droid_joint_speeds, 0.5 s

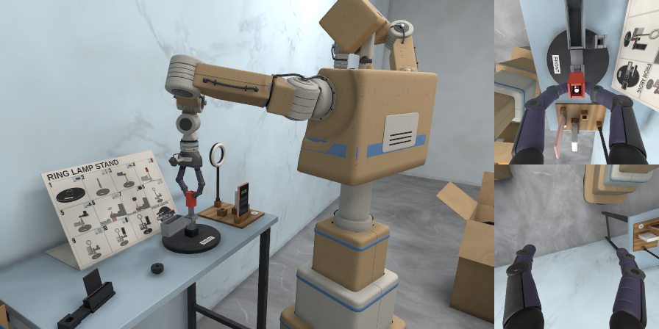R joints -24 146 46 99 -84 49 47, 352 -337 450, 1 0 -100, 0 100 0, 126, tips 0 -74 146, 0 74 147. L joints 110 54 -127 102 -68 8 -24, 366 402 169, -2 -1 -100, 94 34 -2, 18, tips 0 17 144, 0 -17 145. Torso joints 547. Base. Camera -589 962 555, 74 -62 -25, -64 -77 3

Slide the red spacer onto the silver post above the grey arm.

[0.00, 0.00, 0.00, 0.00, 0.00, 0.00, 0.00, 0.00, 0.000, 0.000, 0.000, 0.000, 0.000, 0.000, -0.17, -0.03, -0.01, -0.08, 0.13, -0.08, -0.04, 0.98, 0.000, 0.000, 0.000, 0.000, 0.000, 0.000, 0.000, 0.000, 0.000, 0.000]
